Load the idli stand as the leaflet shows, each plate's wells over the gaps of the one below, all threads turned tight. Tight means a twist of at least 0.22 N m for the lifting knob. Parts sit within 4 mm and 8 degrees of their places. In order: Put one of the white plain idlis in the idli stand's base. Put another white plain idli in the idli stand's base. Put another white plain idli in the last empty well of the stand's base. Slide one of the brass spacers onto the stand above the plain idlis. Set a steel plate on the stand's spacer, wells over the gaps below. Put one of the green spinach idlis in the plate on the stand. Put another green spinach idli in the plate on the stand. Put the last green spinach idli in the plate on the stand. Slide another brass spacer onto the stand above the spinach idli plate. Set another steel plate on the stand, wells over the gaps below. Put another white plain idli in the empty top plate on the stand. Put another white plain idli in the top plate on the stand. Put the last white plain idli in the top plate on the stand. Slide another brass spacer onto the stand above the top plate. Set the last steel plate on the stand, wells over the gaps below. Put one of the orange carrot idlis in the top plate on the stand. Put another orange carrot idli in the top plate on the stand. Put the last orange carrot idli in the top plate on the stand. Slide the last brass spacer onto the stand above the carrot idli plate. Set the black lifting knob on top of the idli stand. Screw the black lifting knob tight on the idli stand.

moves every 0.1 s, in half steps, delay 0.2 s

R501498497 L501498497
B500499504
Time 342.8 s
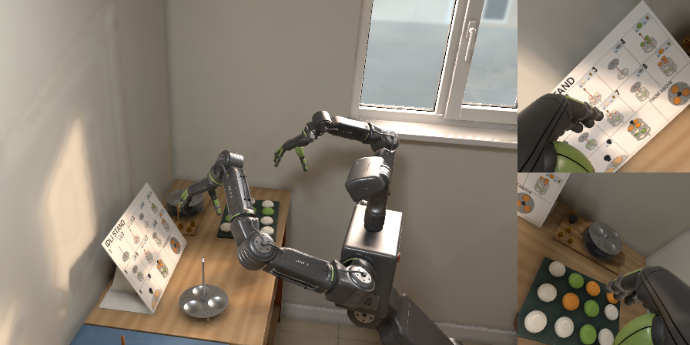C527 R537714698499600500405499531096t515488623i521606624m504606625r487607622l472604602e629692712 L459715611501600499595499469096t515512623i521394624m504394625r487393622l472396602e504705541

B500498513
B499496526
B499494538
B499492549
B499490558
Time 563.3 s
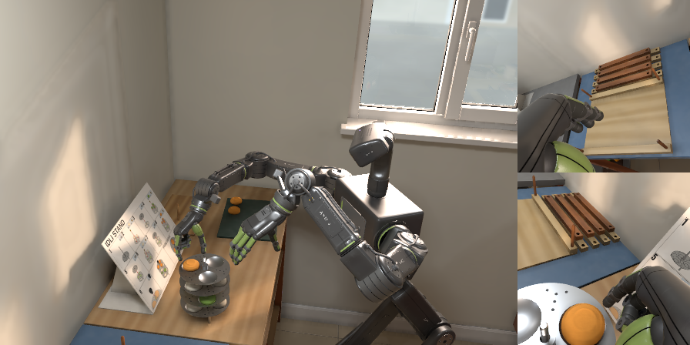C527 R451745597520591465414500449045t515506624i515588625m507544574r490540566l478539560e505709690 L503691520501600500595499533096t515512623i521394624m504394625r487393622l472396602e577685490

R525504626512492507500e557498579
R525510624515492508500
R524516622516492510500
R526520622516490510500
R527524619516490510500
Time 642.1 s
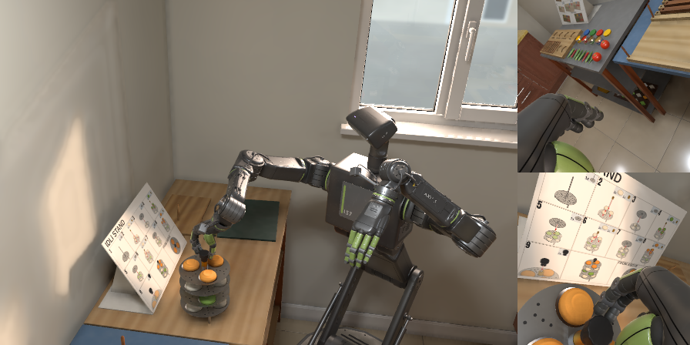C527 R463737584500600500424500565037t514520624i523573625m506572626r490542557l478541552e496688643 L572691525501600501563499578096t515512623i521394624m504394625r487393622l472396602e650685537

R501498502500494500500l500500502
R501500502500468500500r500500502l500500502
R501498504500436500500m500499500r500500502
R503496505498412499500r500500502e470488579
R503498505498400499500r500500502l500500502
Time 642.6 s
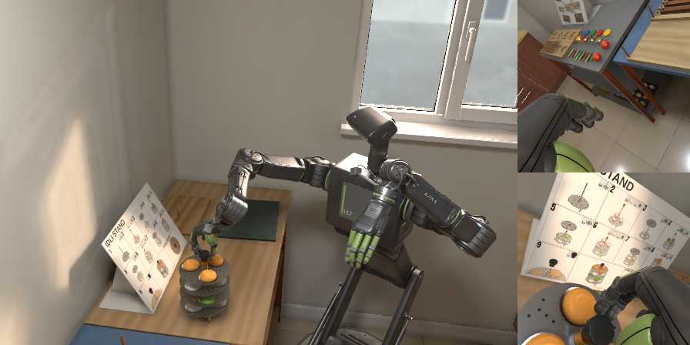C527 R463738584500600501410500544039t514520624i523574625m506574625r490541563l478539558e493687650 L572691524501600501563499578096t515512623i521394624m504394625r487393622l472396602e650685537

R503498505500396500500r500500502
R501498502501396498500e476518589
R502498501501396498500
R502498501498396499500
R501498502498404499500e490532553
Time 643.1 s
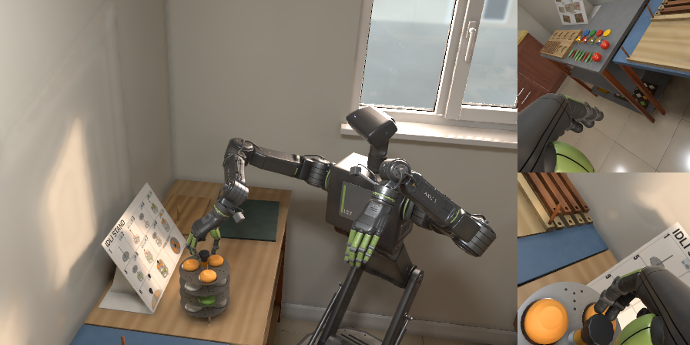C527 R463738585500600501409501459039t514520624i523574625m506574625r490541566l478539560e487688670 L571690525501600501563499578096t515512623i521394624m504394625r487393622l472396602e650685537

R499498504498410499500
R498496501498414499500
R498498501500416500500
R500498500500414500500e493542471
R502498501500408500500e495554449
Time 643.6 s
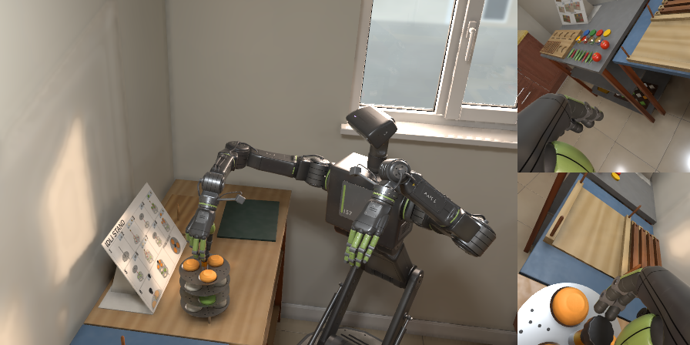C527 R463738585500600500482500402039t514520624i523574625m506574625r490541566l478539560e484698681 L571691525501600501563499578096t515512623i521394624m504394625r487393622l472396602e650685537

R501500502500408500500
R502500501500422500500t501504500i500498500m500498500l501500499
R502496501500442500500i500496500m500495500l501500500
R503496503499468502500t500506500i500496500
Rt500503500i500496500m500495500
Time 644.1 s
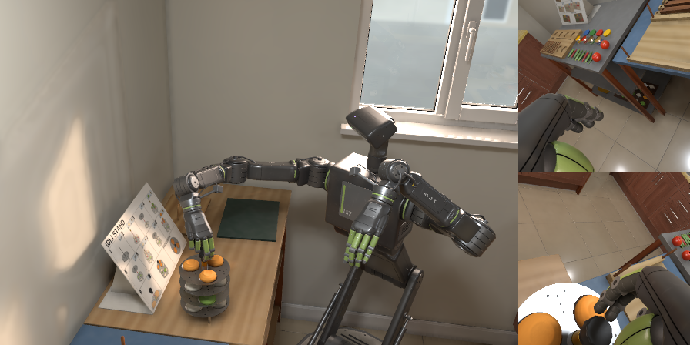C527 R462738585501600500550500413036t515522624i523573625m506573625r490541566l479539559e484706668 L571691525501600501563499578096t515512623i521394624m504394625r487393622l472396602e650685537

R501498502500498500500t500498500i500496500m500495500
Ri500496500
R502498501t500502500i500499500m500499499
Rt501508499i500498499m500498498r500500499l500500499
Rt501512498i500497499m500496498r500500497l500500497
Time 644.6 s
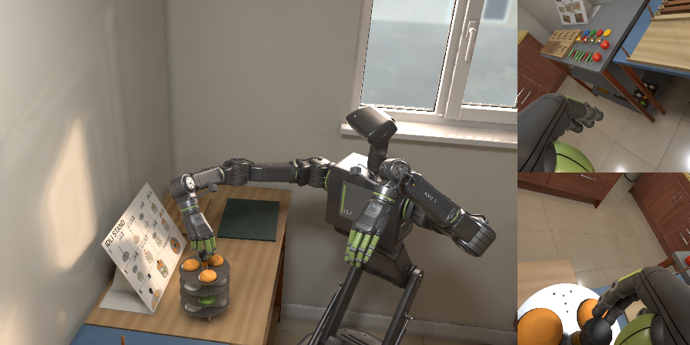C527 R463738585501600500558500418029t515522624i523567625m506567625r490541566l479539560e485706663 L572691525501600501563499578096t515512623i521394624m504394625r487393622l472396602e650685537

R501498502500504500500t501510498l501500497
R502498501500522500500i499495499m500494499r500500497
R504498501499546502500t501509498r500500497l501501497
R504498501499570502500t501510498
R503498503500588500500t501511498r500500497l500500498
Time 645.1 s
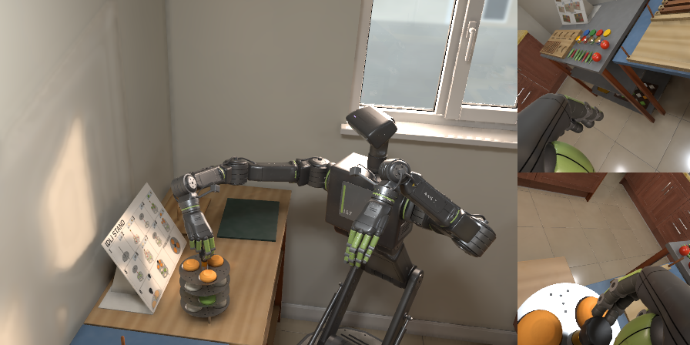C527 R462738585500600500547500412027t515525624i524567625m506567625r490540562l479539556e484706666 L571691525501600501563499578096t515512623i521394624m504394625r487393622l472396602e650685537

R504498501500592500500t501512498i499495499m500494498r500500497l500500498
R504498501500590500500l500500498e502478532
R504498501500590500500r500501498l500501498
R506500502500590500500t503511497
R506500500500594500500
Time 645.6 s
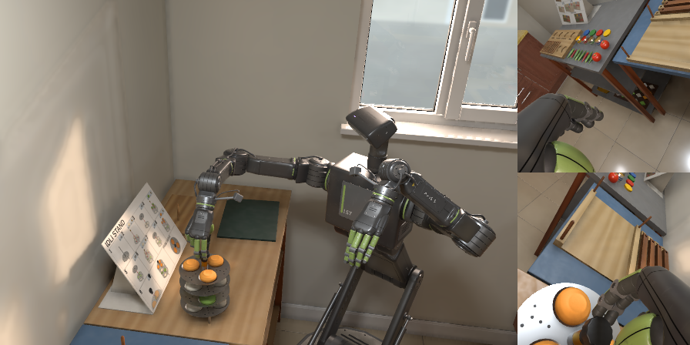C527 R462738585500600500469500405026t514526624i523567625m506567625r490540558l479540553e483703681 L571691525501600501563499578096t515512623i521394624m504394625r487393622l472396602e650685537

R504500499500600500500i499494498m500492497r499501499l500501499
R504498499502604501500
R504498499502606501500
R504498499502608501500r500501499l500501500
R504498499502608501500e530484398
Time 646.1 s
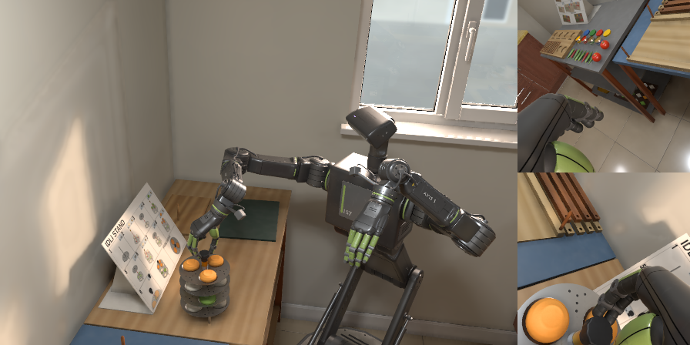C527 R462738585500600499405500468026t515526624i523567625m507567625r490542557l478541551e484698672 L571691525501600501563499578096t515512623i521394624m504394625r487393622l472396602e650685537

R504500499502602499500e539470403
R504498501502584499500e541464418
R504498501502564501500t502508498i500496499m499495498e536472435
R504498501502540501500t500502500i500499500m500499500e526484457
R504498501500520500500t500499500i500501500m500501500
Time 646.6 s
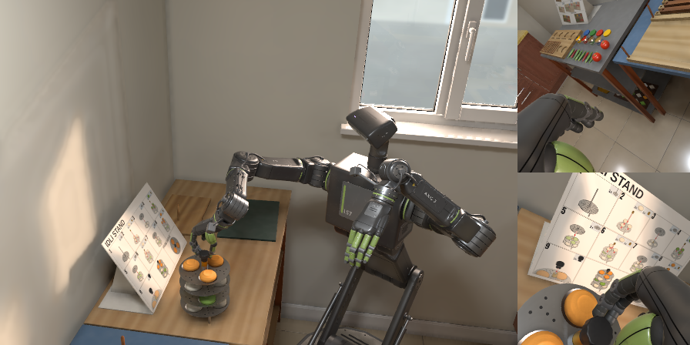C527 R462738585500600500415500553026t515526624i523567625m507567625r490543556l478542551e492692649 L571691525501600501563499578096t515512623i521394624m504394625r487393622l472396602e650685537

R504498501501508498500t500497500i500503500m501503500
Rt501496500i500504500m500504500
hold
hold
R501496502500470500500i500501500m500502500r500500503l501498502e498474524
